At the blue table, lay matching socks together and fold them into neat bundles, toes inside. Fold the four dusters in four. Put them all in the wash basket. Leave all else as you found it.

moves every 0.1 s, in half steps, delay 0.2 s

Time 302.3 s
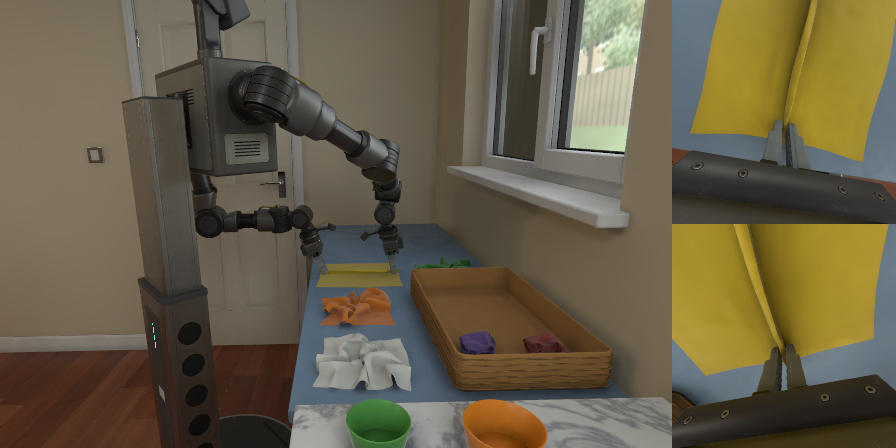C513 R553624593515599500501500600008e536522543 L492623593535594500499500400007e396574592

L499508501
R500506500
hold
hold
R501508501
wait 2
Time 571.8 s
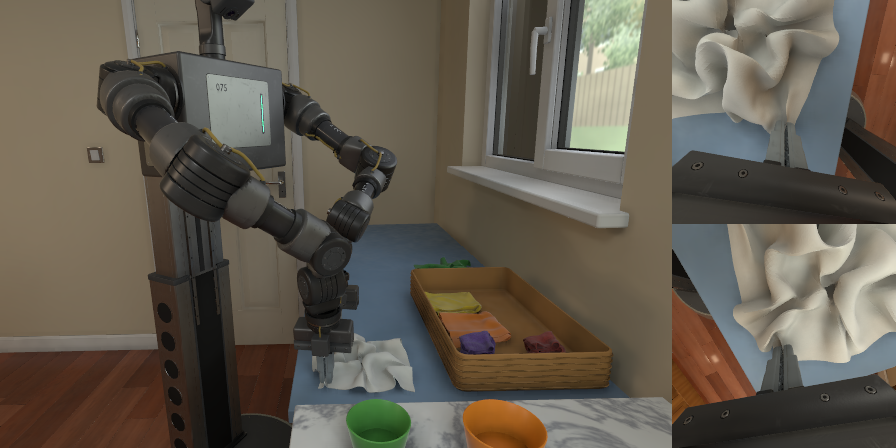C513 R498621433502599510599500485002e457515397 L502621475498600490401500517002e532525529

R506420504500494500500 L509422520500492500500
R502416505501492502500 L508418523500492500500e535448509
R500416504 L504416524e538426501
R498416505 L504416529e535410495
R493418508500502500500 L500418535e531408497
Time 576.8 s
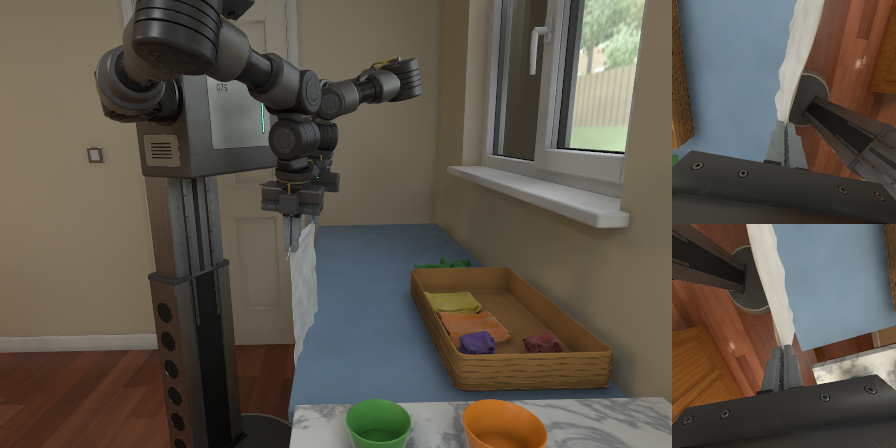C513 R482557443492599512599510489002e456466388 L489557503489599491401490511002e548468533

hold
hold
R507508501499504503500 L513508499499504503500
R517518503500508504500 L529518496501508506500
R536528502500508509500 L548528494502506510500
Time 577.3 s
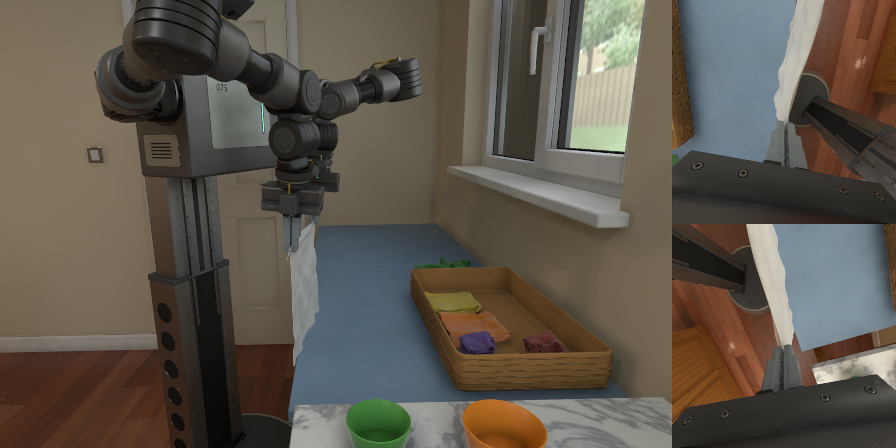C513 R482558443491599512599510488002e457467389 L490558503489599491401490513002e549469534

R554534498501504513500 L564534491501504513500
R569540493500502511500 L575540491500502511500
R577544490500500509500 L578544489500502509500
R578548487500500504500 L578548487500500504500
R577552485 L577552485
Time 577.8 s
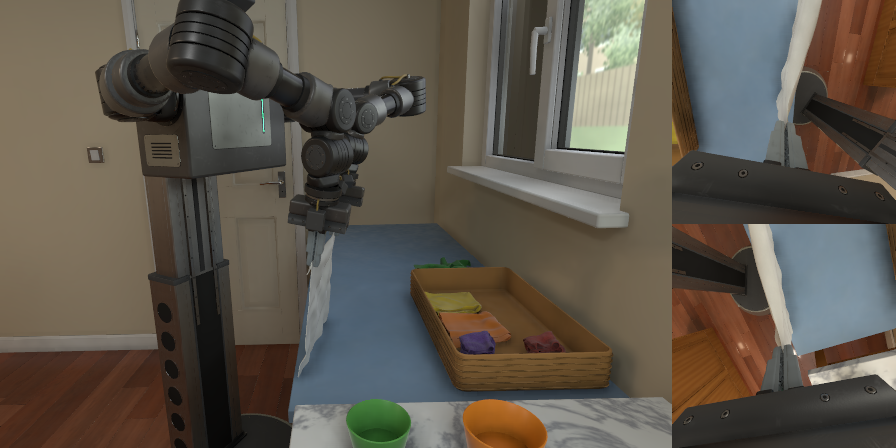C513 R499568442482597513597520484002e467473397 L508568500478597493403480516002e556479550

R575556486 L575556486
R573558487498500496500e542534554 L573558487e501526508
R572562490e540536555 L571560488498500496500
R571562488498500495500e538544560 L569562489499500494500e496528495
R568564489499500492500e534552561 L566564490499500494500e496532491
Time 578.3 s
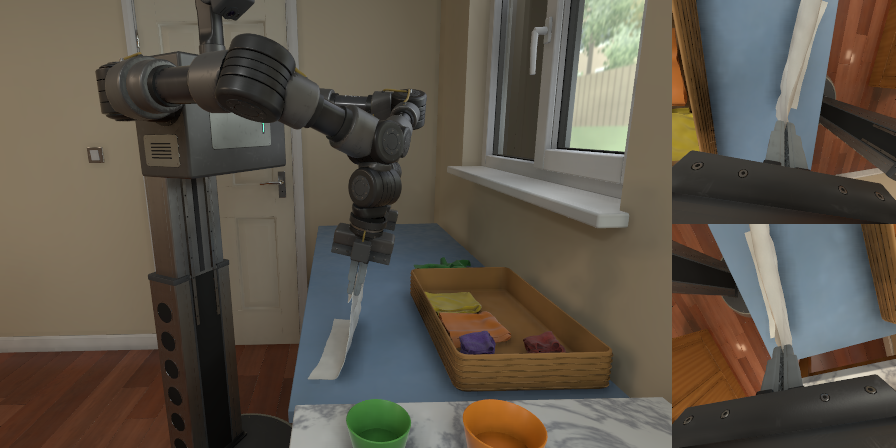C513 R518584438482598513597520484002e478483410 L528584497479598493403481516002e557488555

R568564489498500490500 L565564488499500492500e491530484
R557566490498500490500 L554564489498500490500
R549552491498500490500 L549552491497500488500
R537538494498500490500 L534538493498500490500
R524528496499500492500 L523526496
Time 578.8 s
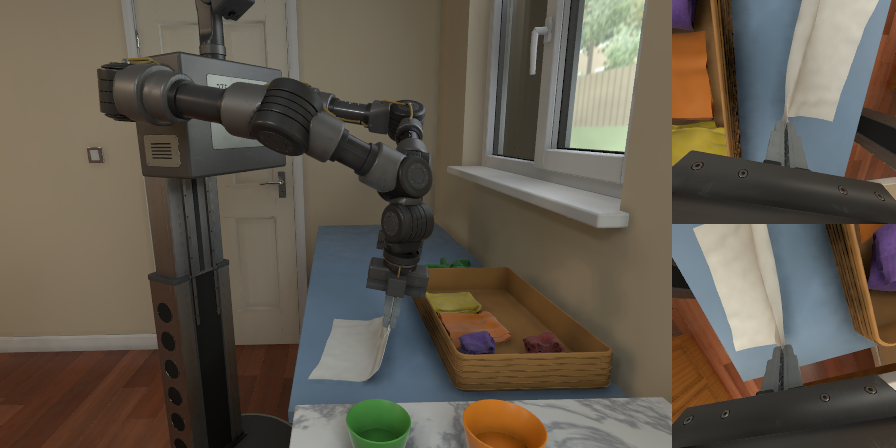C513 R533599436489599512598513484002e486497427 L543599495486599492402488517002e555496552

R512514497 L510510498
L504502498499500498500
hold
hold
hold
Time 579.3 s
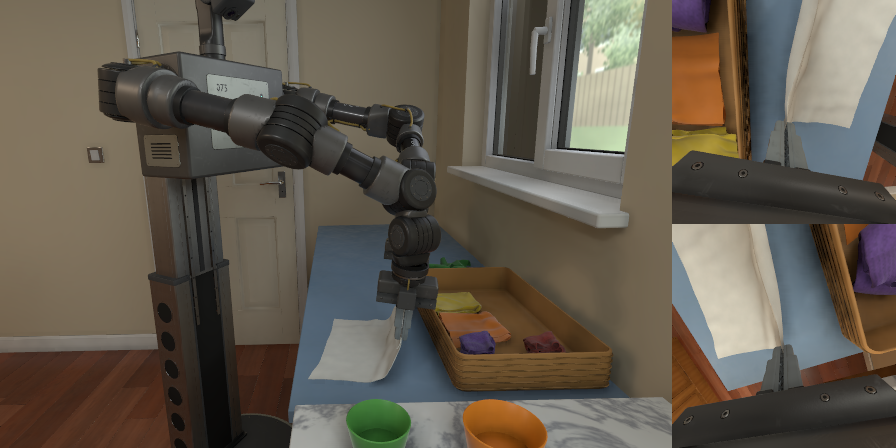C513 R535601435492599511598510484002e486500430 L545601494488599491402490517002e554498551

R489500500 L490500502
R477502504 L477502504499498498500
R467502504499500498500 L465504505
R457504506 L457504506
R451508509502500504500 L451508509502502504500
R448514510502500510500 L447514508502502510500
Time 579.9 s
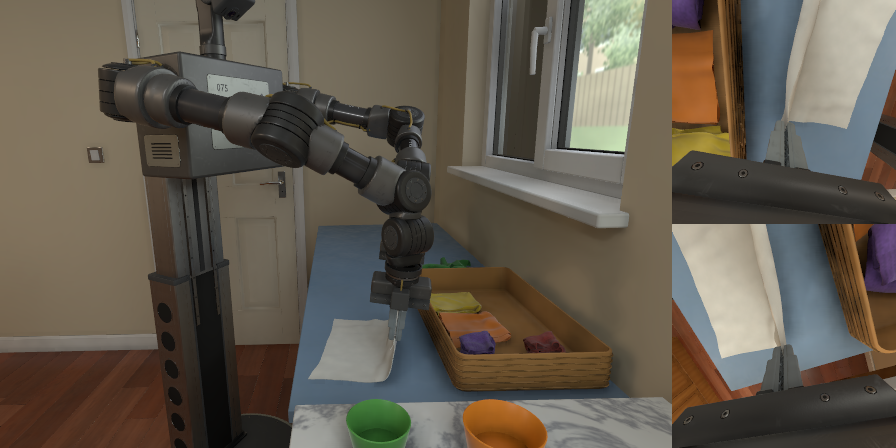C513 R529602436493599511598509484002e483499421 L539602495489599491402491516002e554499552

R447520508503500516500 L447520508503500516500e494518496
R447524508504500523500 L448524510504500523500
R448526510505500526500 L449526509505500526500
R448528510504500529500 L450528507504500529500
R449530508504500529500 L451530509504500529500
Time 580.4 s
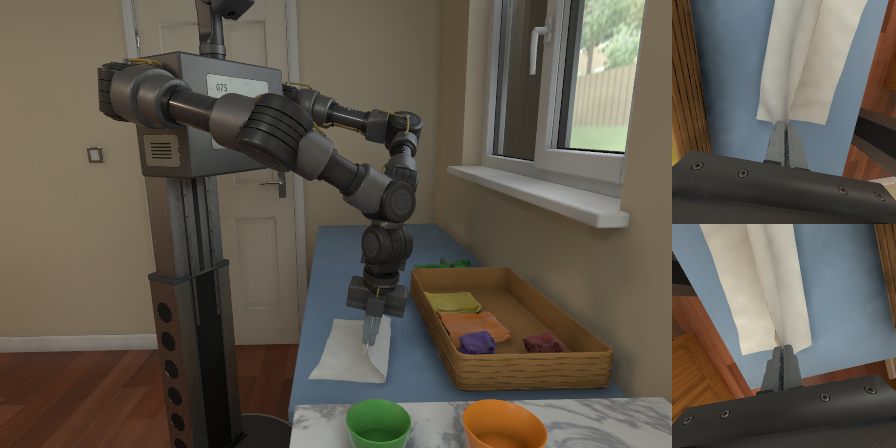C513 R517607438480597513596522484002e481503421 L526607497477597494404478516002e552505551

R449530508504500529500 L453530508503500527500
R451530509504500523500 L455530507504500523500
R456530509501500517500 L458532508504500518500
R467532504501500513500 L469532505503500512500
R481532502 L484532503501500506500
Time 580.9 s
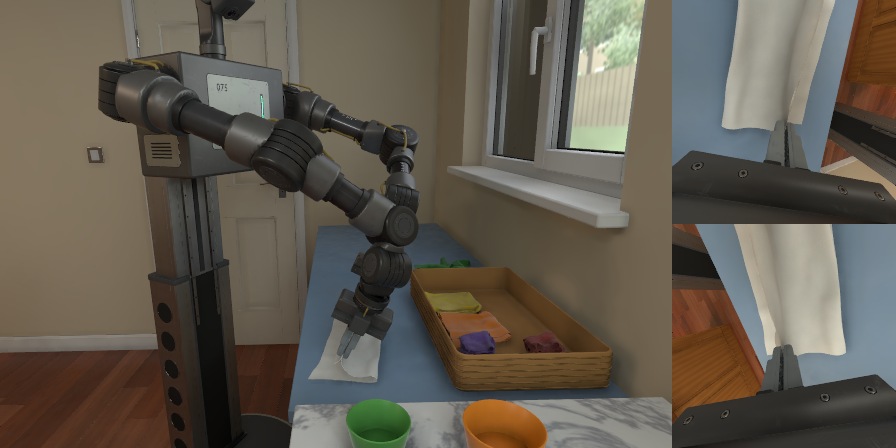C513 R503615441457589517588545485002e483513433 L513616499454589497412455515002e548515550

R494526501 L494526501
R501520502 L500518500
L502508499
R502502499
hold
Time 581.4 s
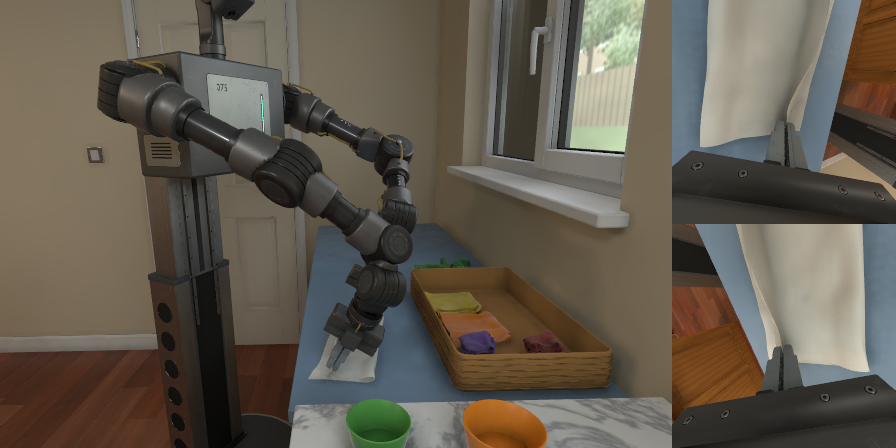C513 R501621441455588517587548486002e483520441 L511621500451587498414452515002e546520548

L500500500
R498502501
R494506501498500496500 L501502502499500494500
R496504500498500486500 L501502502497500484500
R501500497496500476500 L502502499496500476500e509486505
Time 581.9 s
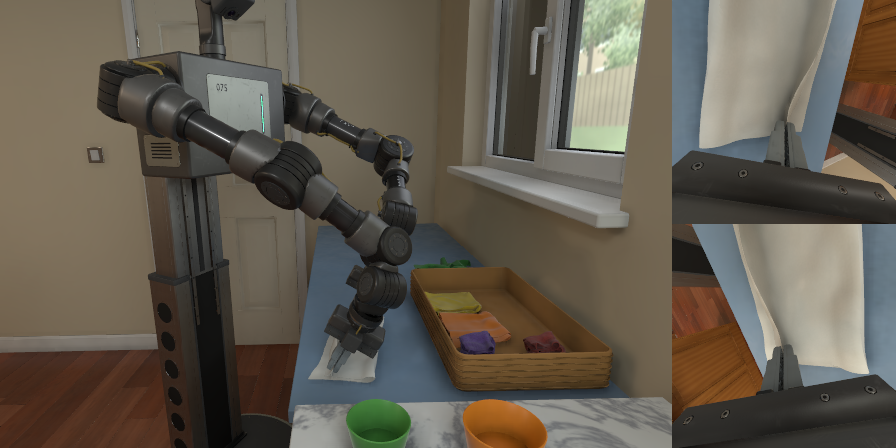C513 R500622441456588517587547485002e482520439 L511622500453588498413453515002e546520549

R505500498497500469500 L501502497495500469500
R504502500495500465500 L498504496495500465500
R504500500495500465500 L500502500495500465500
R503500501495500465500 L503502501494500468500
R503502501496500467500 L503502501494500468500
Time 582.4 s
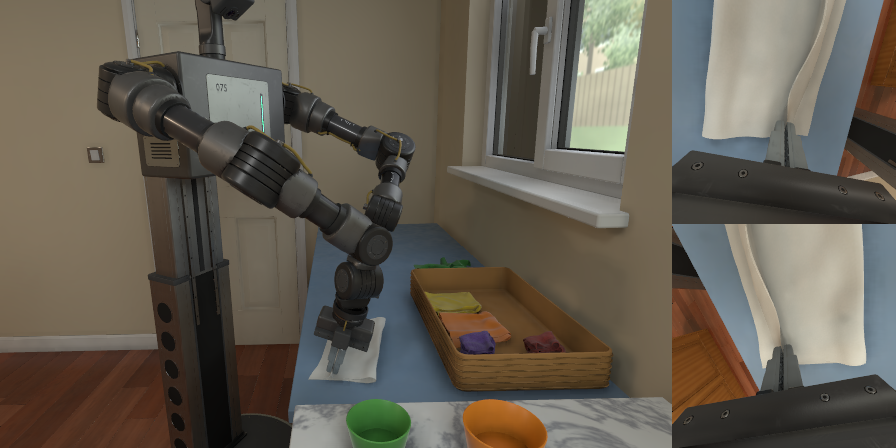C513 R501622441481597512596521484002e472514413 L511622499478597494404479516002e547518549

R503502501497500473500 L500502500495500474500
R500502500498500481500 L500500500496500482500
L500500500498500490500
R500500500498500496500
hold
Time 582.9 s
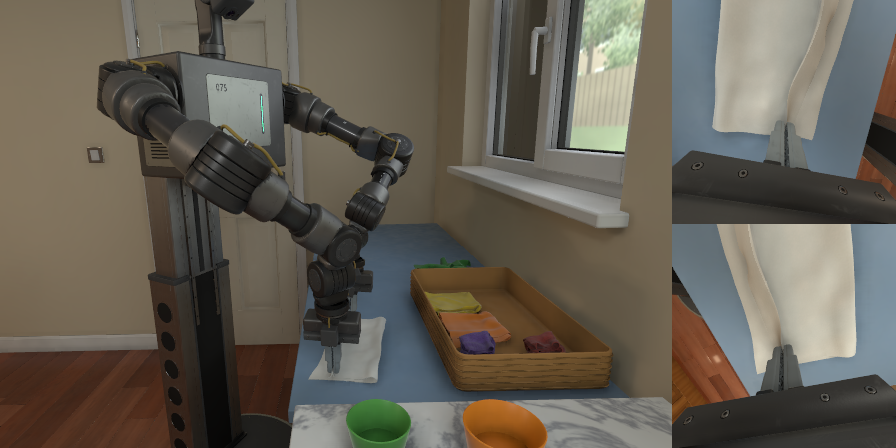C513 R501623441501599510599500484002e464515403 L512623499498599490401499516002e546519547

hold
hold
L500500500
R500502500 L500502500
hold
R499502503 L500502500
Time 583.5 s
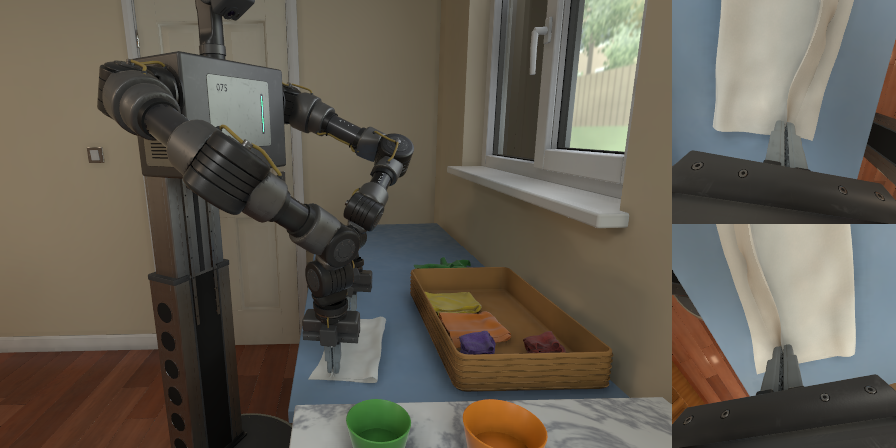C513 R501623441502600509599500484002e464515403 L512623499498599490401500516002e546519547

R498502501 L500502500
hold
hold
hold
R498500501500500500536 L498500501500500500536
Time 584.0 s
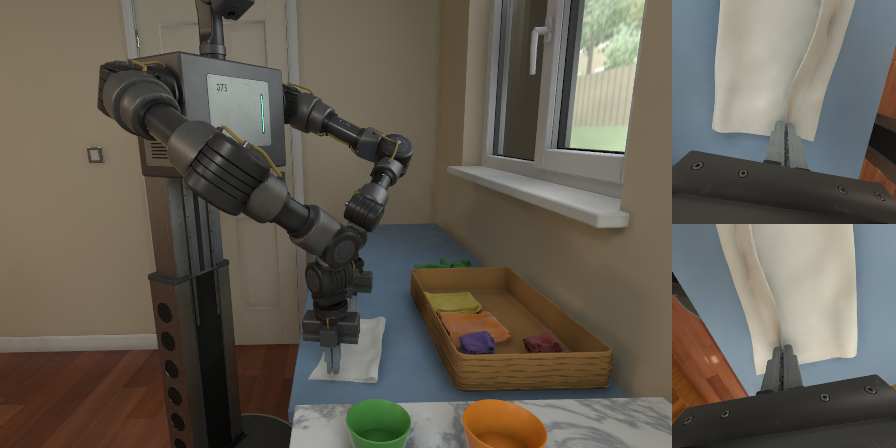C513 R501623441502600509599500484002e464515404 L512623499498599490401500516002e546519547

R494500501 L494500501
R490500502 L490500502
R490500502 L487500501
R490500502 L487500501
R490500502 L490500502
R488500503 L490500502
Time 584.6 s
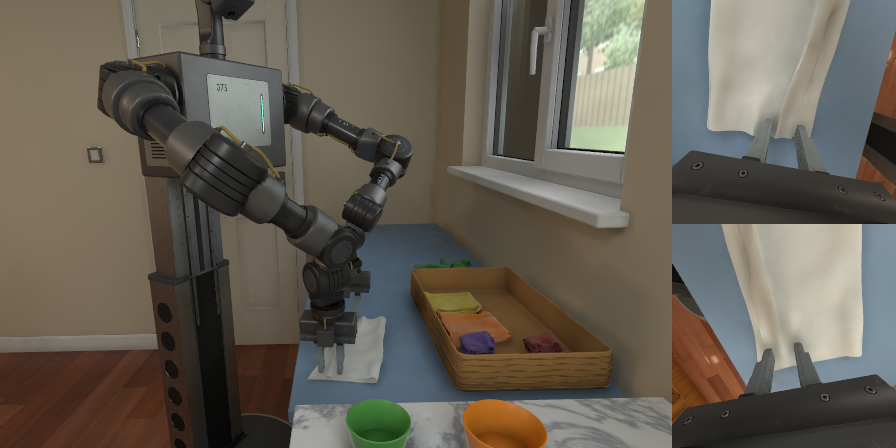C513 R499623441502600509599500484038e463515403 L510623500498599490401500517038e545520546

R488502503 L490500502
R492502501 L492502501
hold
R497500499
hold
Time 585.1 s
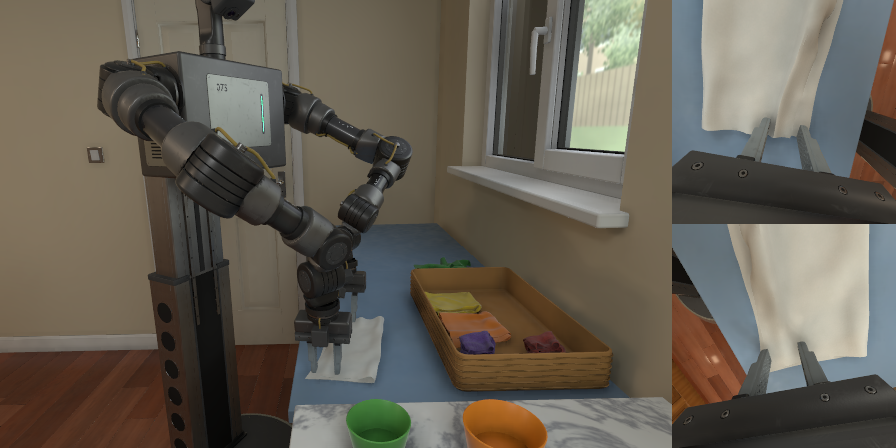C513 R497623442502600509599500484038e462516402 L508624500498599490401500516038e544521546

hold
hold
R500486500 L500486500
R500470500 L500468500502500499500
R500452500502500499500 L500450500
R500442500 L498444501
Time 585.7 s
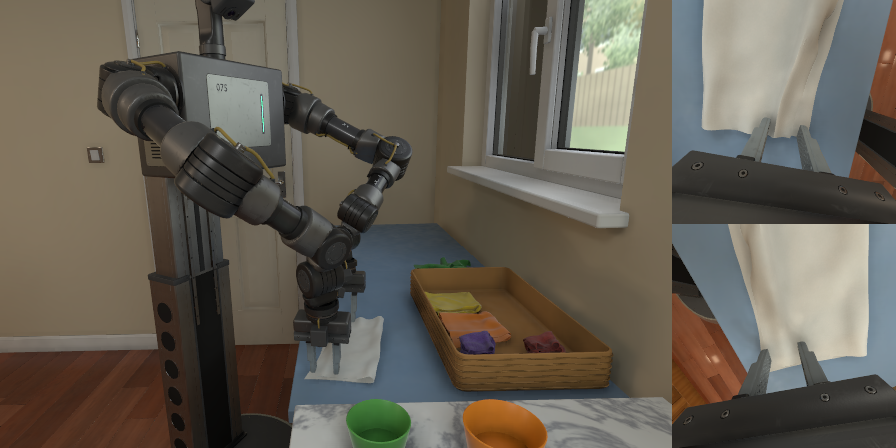C513 R497621442502600509599500484038e461514400 L508620500498599490401500516038e545519546

R500448500 L500450500
R500466500 L500466500
R500484500 L500482500
hold
hold
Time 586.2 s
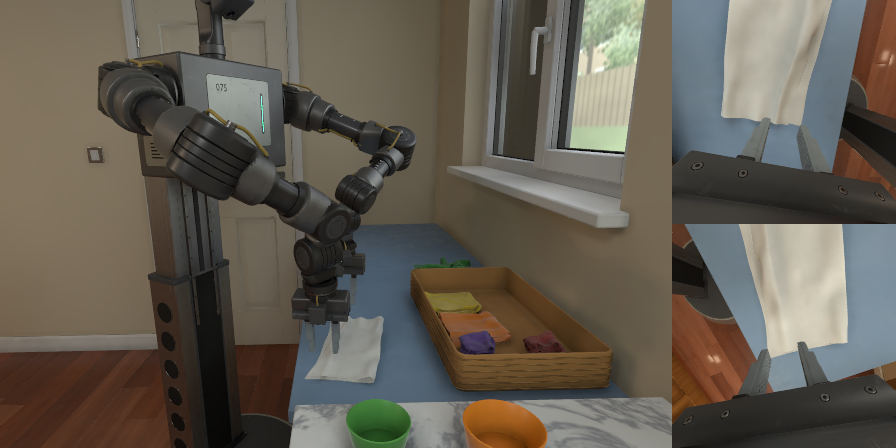C513 R497610441502599510599500484038e461507397 L508610500499600490401500516038e548512545

hold
L500500500 B500500495
B500500481
R498500501 B500500462
R496500497 L498500496 B500500450
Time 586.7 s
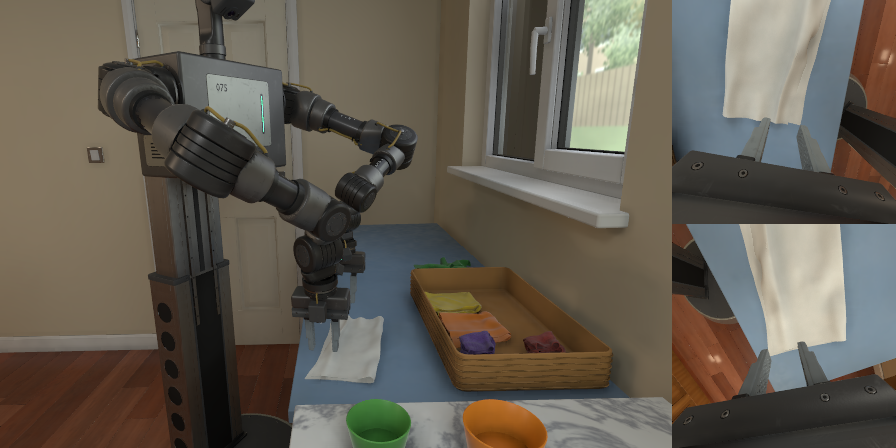C513 R494610439502600510598500480038e458507396 L507610497498600490402500520038e548512542

B500500448
B500500458
B500500477
hold
R506498505 L504500507
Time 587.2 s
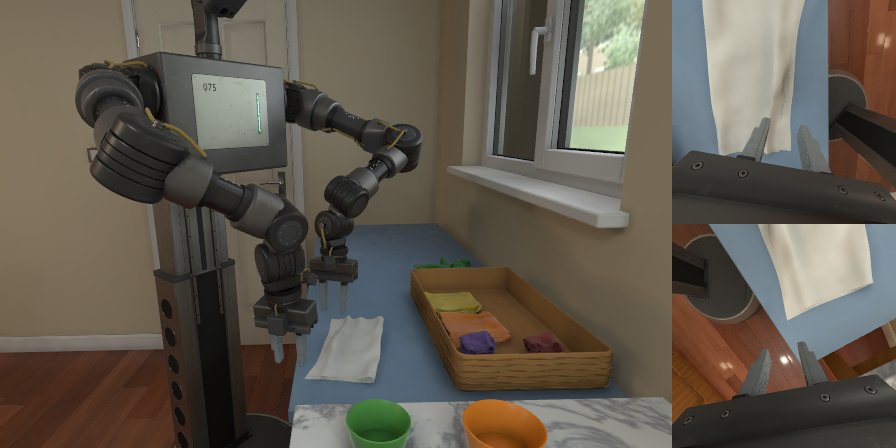C513 R479610428504599510594500467038e436507391 L500610484497600491406500534038e548512522

hold
hold
hold
R497500499
hold
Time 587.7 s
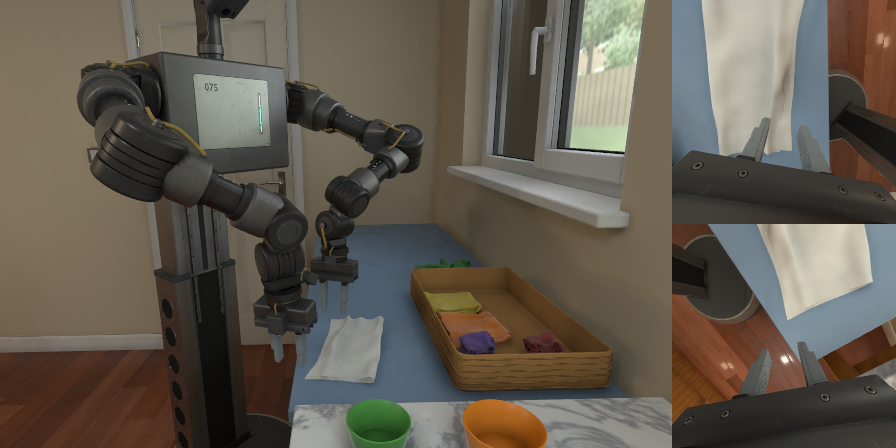C513 R480610429504599510594500467038e437507391 L501610485497600491406500533038e549512522

hold
hold
hold
R499498506500506500532 L507498496500506500532
R498498516500514500500 L514498493498514501500
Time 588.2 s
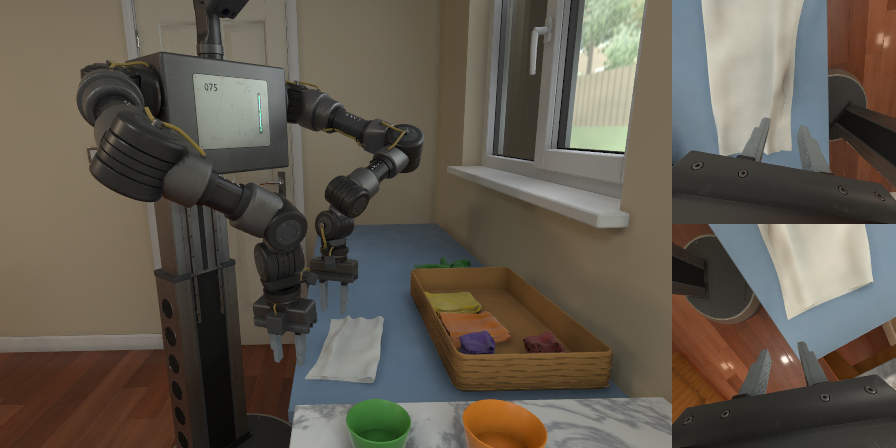C513 R480610429504599510594500467038e437507391 L501610485497600491406500533038e549512522

R500496524502522499500 L524496489497520502500
R501496530502526499500 L528496488497526502500
R499494534502530499500 L532494483497530502500
R499496537502534499500 L534496482497534502500
R500496536502534499500 L534494482497534502500
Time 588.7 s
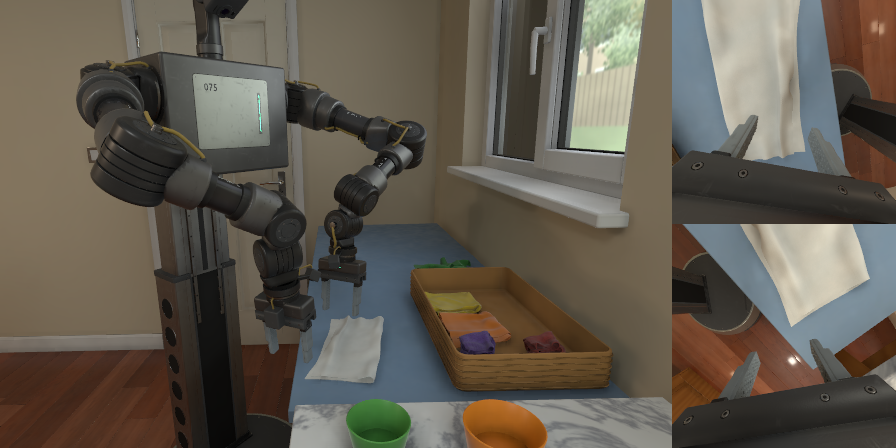C513 R480609435506599510586500449070e437510392 L507609482493599490414500551070e551509525

R503496537502534499500 L532496483497534502500
R504496538502534499500 L529496483497534502500
R508498540502534499500 L528496481497534502500e504480495
R510498539502534499500 L527496479497534502500e502480492
R511498538502534499500 L524498482498534504500e499482488
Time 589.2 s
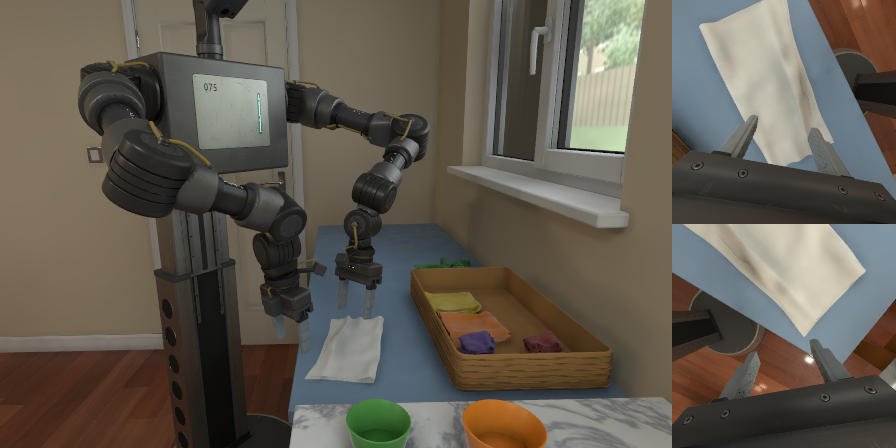C513 R482608446510599508564500423070e439514396 L516608477488599490436500577070e553505526

R514498539502534499500 L522500483498532504500
R516500538502534499500 L519500482498532504500
R519502538502534499500e529512531 L517502482498534504500
R520504537499534498500 L515502483498534504500
R524504535499534498500 L513504484498534504500
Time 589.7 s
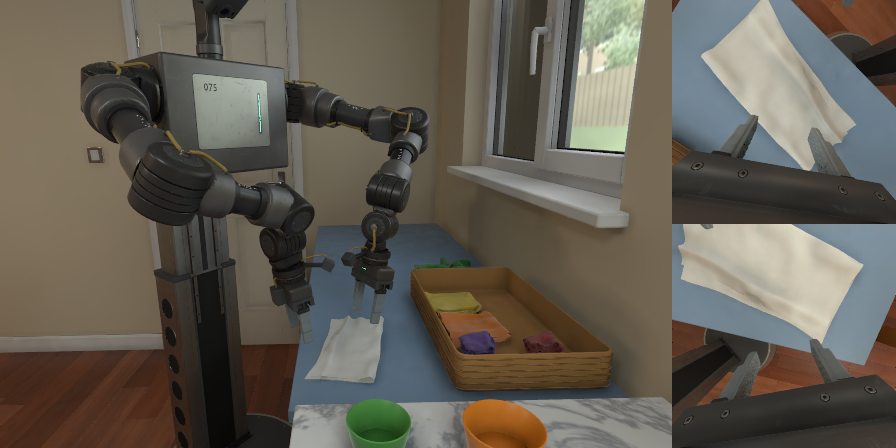C513 R486608456514599506537500407070e445518402 L521608472481598493463499593070e552501522

R524504535501534497500 L513506487498534504500
R527506533501534497500 L511506488499534503500
R527508533501532497500 L508506487499534503500
R529508531501534497500 L507508488499534503500
R529508531501534497500 L506510491501532504500e481512479
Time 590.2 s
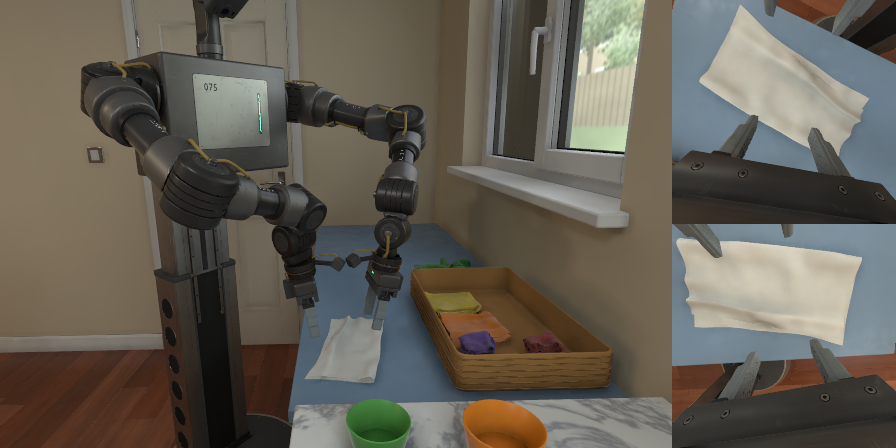C513 R492610464516599501510500400070e452523412 L524609469477597498490500600070e549500516

R528508527499530498500 L504510492501530504500e482514483
R522508521500524500500 L503508493499526503500
R516506516500518500500 L504504495498518501500
R510504510499512498500 L502502496500512500500
hold
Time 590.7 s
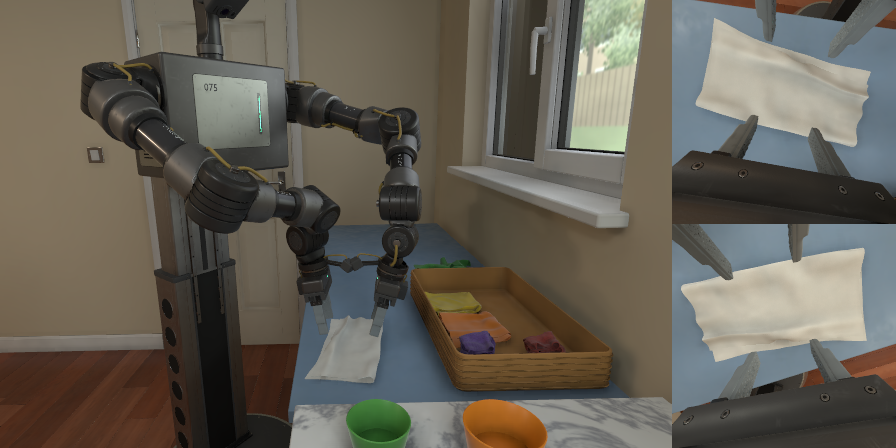C513 R498612471517598497485500401070e457526421 L525612467474596504515500599070e544503511

hold
hold
R500508500 L498508501
R502516499 L498518501
R500526500 L497526502
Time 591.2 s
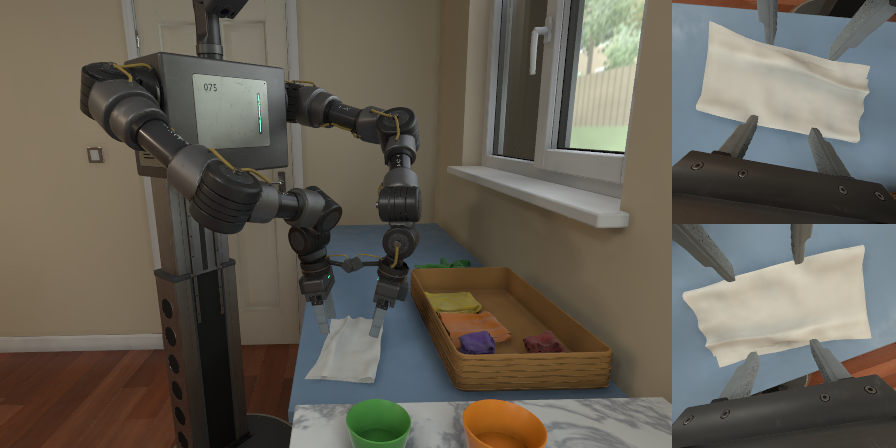C513 R499612471518598497483500401070e457527423 L525612466474597505517500598070e544503510

R500532500e495510503 L496532501
R500536500 L496534501500498500500
R500534500500498500500 L496534501e485538503
R500526500 L498526501e490534507
R500518500 L498518501e492524506
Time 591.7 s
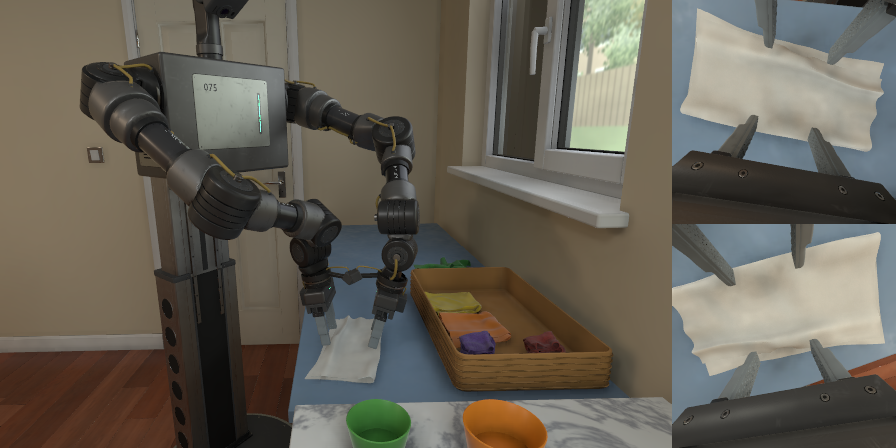C513 R499621471518598497483500401070e456530424 L524621467474596505516500599070e540510509

R500510500 L500508500
hold
L500500500
hold
hold
R496500501
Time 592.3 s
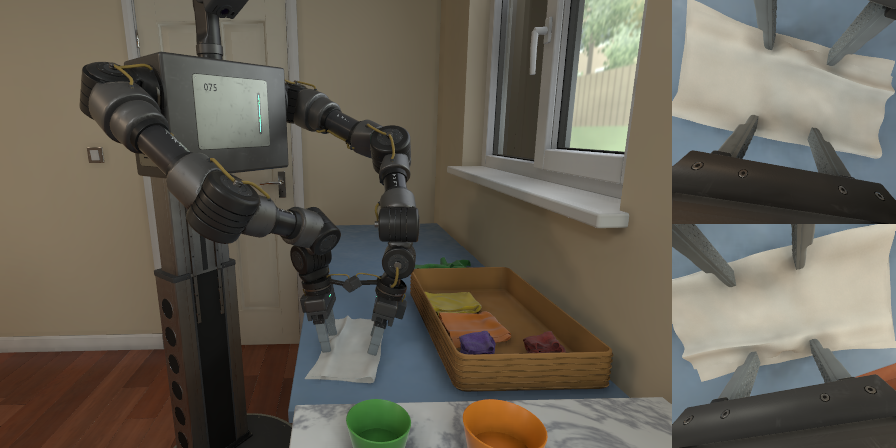C513 R499623471518598497484500401070e455532425 L524623467474596504516500599070e539513510

R494500502
R494500502
hold
hold
hold
L500502500
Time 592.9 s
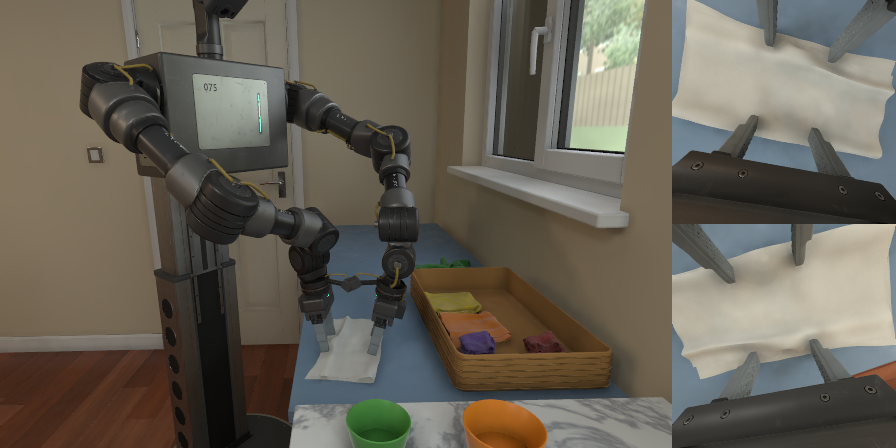C513 R498623471518598497484500401070e455532425 L524623467474596504516500599070e539513510

R500502500
R500504500 L498504501
R500506500 L498506501
R500506500 L500506500
L498508501
hold
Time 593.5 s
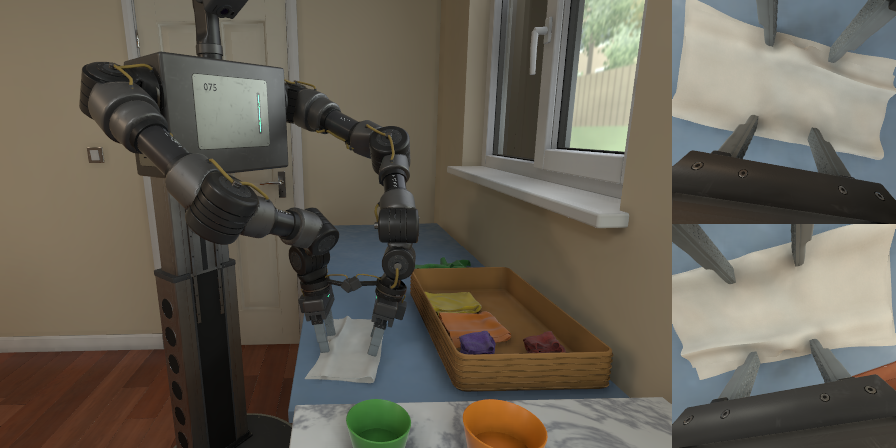C513 R498624471518598497484499401070e455532425 L524623467474597504516500599070e539514510

hold
R500506500501500502490 L498506501501500502490
R500506500501500502490 L498506501501500502490
R500506500502500499490 L500506500500500500490
R500504500502500499490 L498506501500500500490
R499504498500500500490 L500504500500500500490
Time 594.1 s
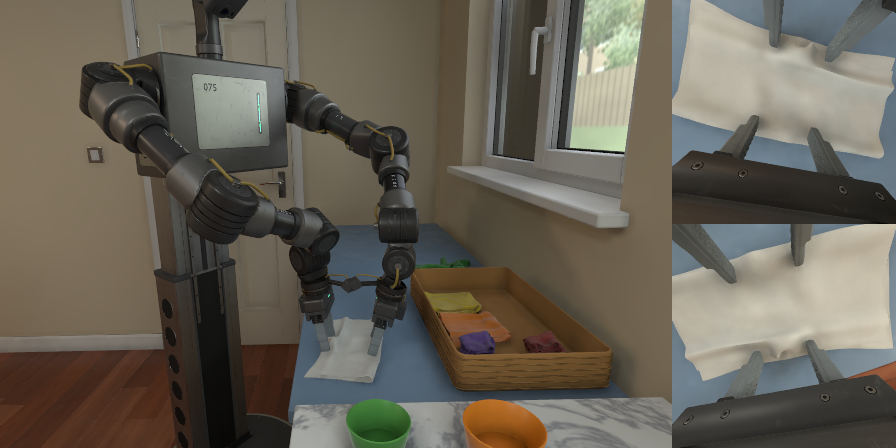C513 R498624471518598497484500401060e455532425 L524623467474597504516500599060e539514510

R500504500500500500490 L500504500501500502490
R500506500501500502490 L501506502500500500490
R500506500501500502490 L501506502500500500490
R500504500500500500490 L500506500500500500490
R500504500502500499490 L500506500500500500490
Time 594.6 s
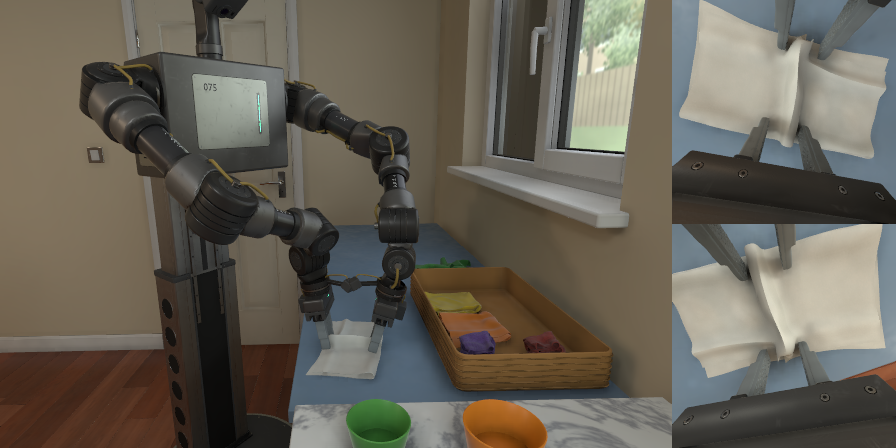C513 R498624471517598497484500401041e455532425 L524623467474596504516500599041e539514510

R500506500502500499490 L500506500500500500490
R500506500500500500490 L498504501500500500490
R500504500501500502490 L499506503500500500490
R500504500501500502490 L501506502500500500490
R500506500500500500494 L502506503501500502493
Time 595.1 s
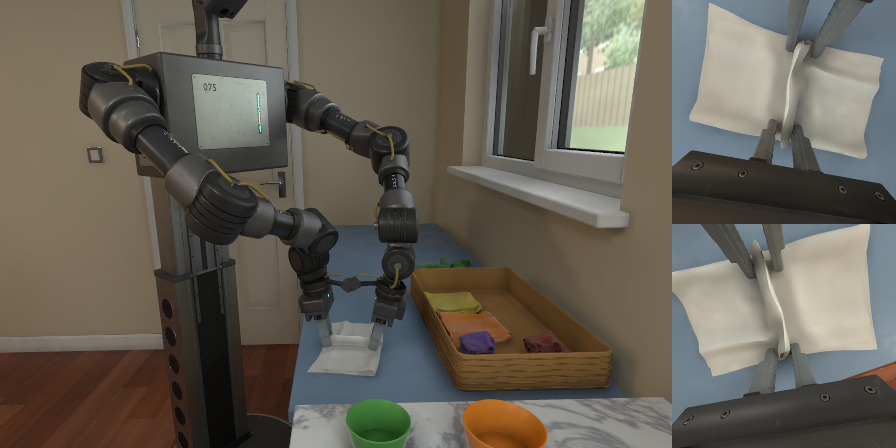C513 R498623471518598497484500401012e455532425 L524623466474596504516500599013e539514510

R500506500500500500494 L502506503501500502494
L501506502500500500495
hold
hold
hold
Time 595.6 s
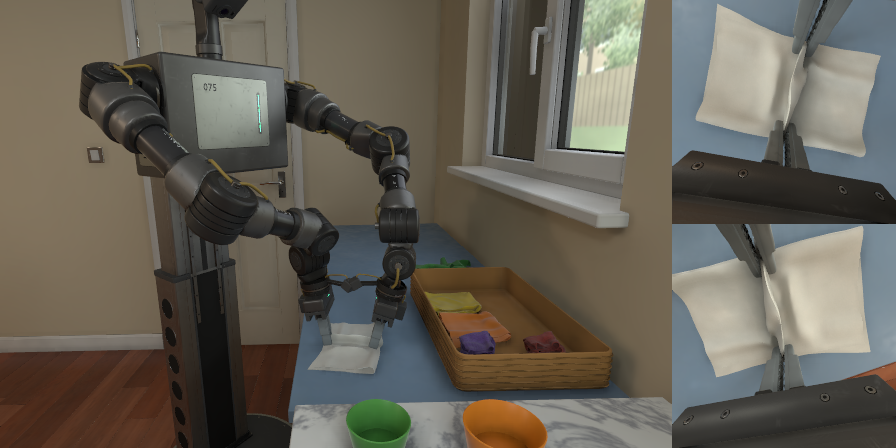C513 R498624471518598497484500401004e455532425 L524623467474596504516501599003e539514510

hold
R500504500
hold
hold
R499506498
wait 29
R500492500 L500494500
R500476500 L500478500502500499500
R500458500 L500458500
R500444500 L498444501
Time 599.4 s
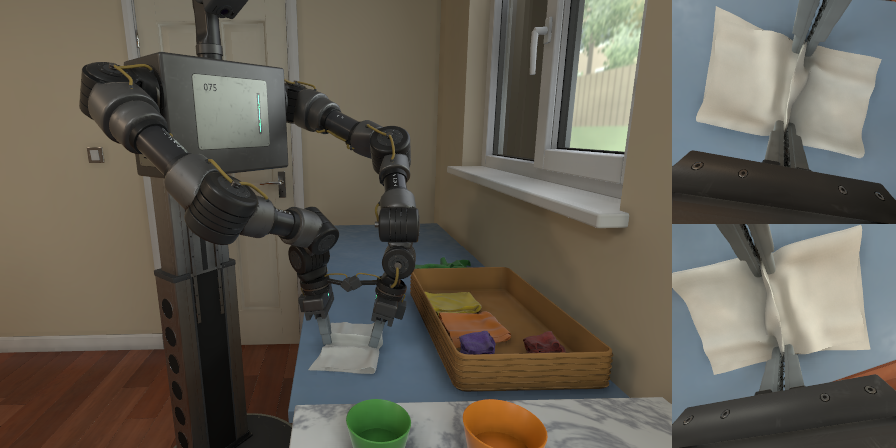C513 R498621471518598497484500401004e455531424 L524622467474596504516500599003e540513510

R500434500 L497436502
R499430498500498500500e526446485 L499432503
R498430497501494502500e535422481 L499428503501494502500
R497432495501488502500e535414481 L498430504501488502500
R496432493500484500500e527416479 L494432506501484502500
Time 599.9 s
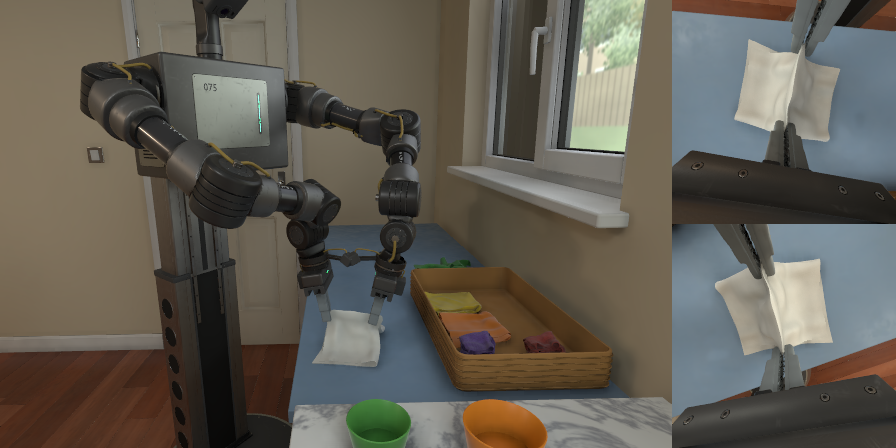C513 R498605471518598498485500401004e460520420 L524605467474597504515500599003e547501514

R490432490498482501500e521414478 L491432508500482500500
R485442486499478503500e505434472 L484442508500478500500
R481456479501472502500e489456466 L476456504500472500500
R479470476501468502500e479474461 L472472502501470502500
R477478472500468500500e475478459 L470478499501468502500
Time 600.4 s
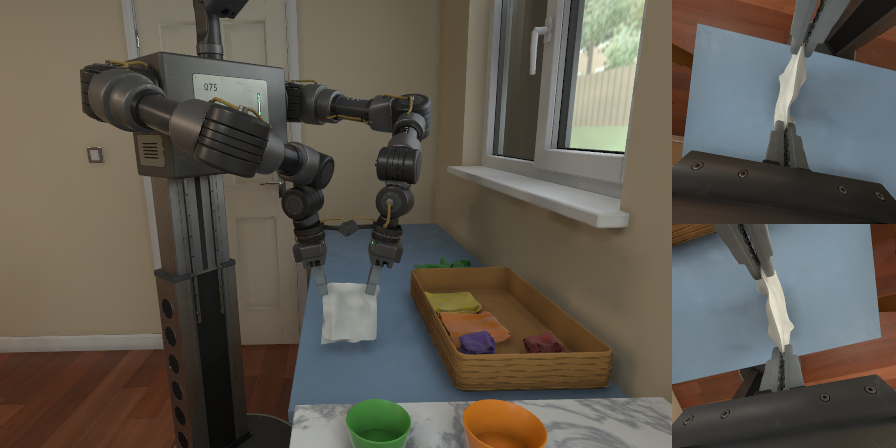C513 R495588467518598501507500400004e463502413 L520588469474597498493500600003e554492521

R474484472500468500500e473478460 L467484498501466502500
R473486470500466500500e469484461 L467486501500466500500
R471488471500466500500e465486459 L467488501500466500500
R471488471500466500500 L464490500500466500500
R473492475500466500500 L461492500500468500500
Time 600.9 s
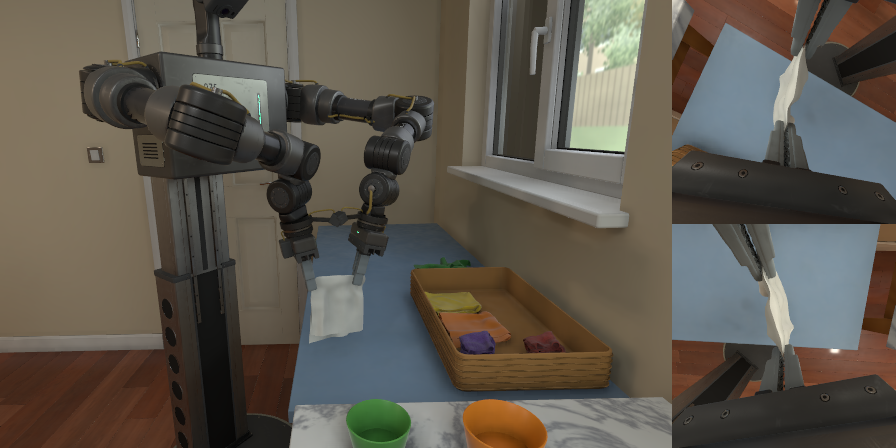C513 R488584460517598506534500406004e455496402 L513585469475596491466500594003e555493525

R474496476500468500500 L458494499500468500500
R475498478501468502500 L454496500500468500500
R475498478501466502500 L454496500500466500500
R475498478500466500500 L454498500500466500500
R474498476500468500500 L454500500500466500500e485512478
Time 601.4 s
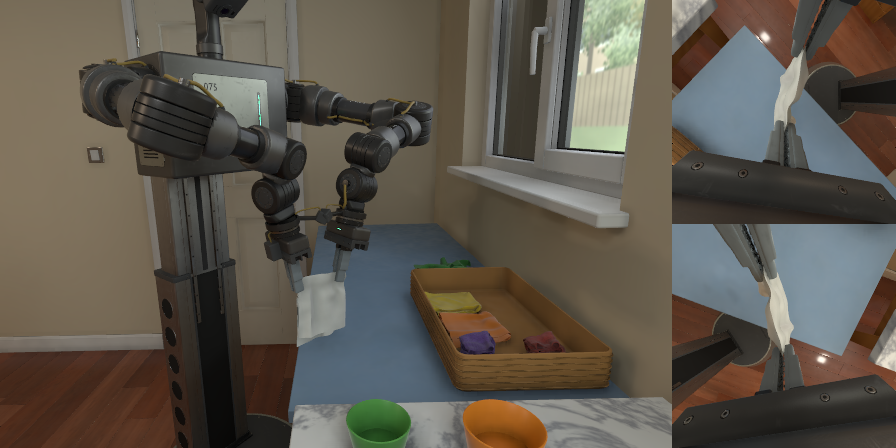C513 R481583453514598512563501422004e447494394 L501583468480597484437500578003e554497523

R474498476500468500500e464502476 L454500500500466500500e485508474
R474498476500468500500 L456498499500468500500
R478500481500470500500 L458498499500472500500
R482500483500476500500 L467500501500476500500
R487500487500482500500 L477500501500482500500
